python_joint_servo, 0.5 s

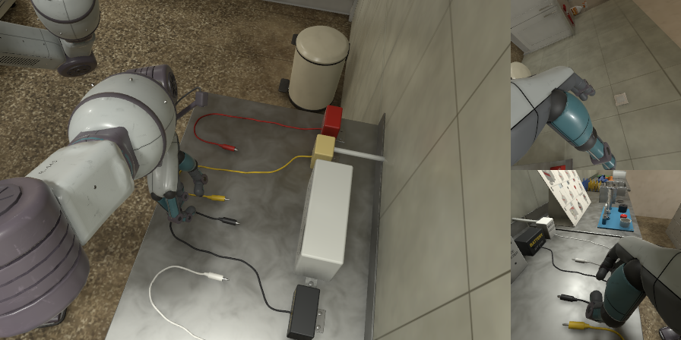R joints 148 21 -121 112 -88 107 28, 683 -126 68, 43 -21 -88, -43 -90 1, 12, tips 24 35 133, 26 81 135, 8 54 93. L joints 66 32 1 144 6 -84 132, 688 302 387, 89 -43 17, -46 -87 19, 119, tips 21 13 152, 30 -130 154, 6 -130 154. Torso joints 284. Camera 729 -507 823, 10 51 -85, 99 -12 4
right.servo_j([2.592, 0.365, -2.109, 1.946, -1.537, 1.865, 0.481])
right.gripper.move(0.012)
right.move_thumb(0.024, 0.035, 0.133)
right.move_index(0.026, 0.081, 0.135)
right.move_middle(0.008, 0.054, 0.093)
left.servo_j([1.151, 0.567, 0.010, 2.510, 0.112, -1.458, 2.300])
left.gripper.move(0.119)
left.move_thumb(0.021, 0.013, 0.152)
left.move_index(0.030, -0.130, 0.154)
left.move_middle(0.006, -0.130, 0.154)
torso.move(0.284)

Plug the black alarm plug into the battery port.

right.servo_j([2.575, 0.365, -2.120, 1.915, -1.563, 1.852, 0.455])
right.gripper.move(0.013)
right.move_thumb(0.024, 0.036, 0.134)
left.servo_j([1.151, 0.567, 0.010, 2.509, 0.111, -1.457, 2.300])
